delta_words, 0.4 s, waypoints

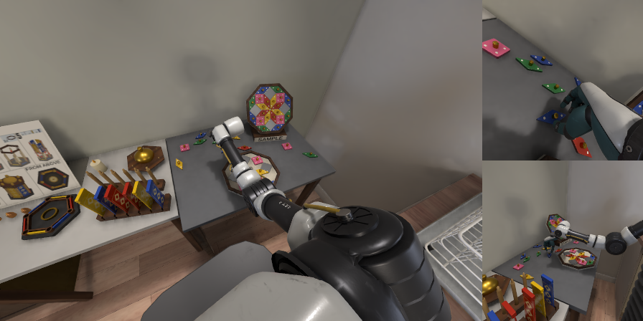R -68 610 632, -1 100 3, -31 -3 95, 16, tips 15 25 124, 15 69 125, 6 43 74, -10 40 66, -21 39 60. Base. Camera 1433, 2 76 64, 100 -2 0

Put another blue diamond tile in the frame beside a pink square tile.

R down 15 away 1 close 7t500505500i500495500m500500500r500500500l501500499 B500500500
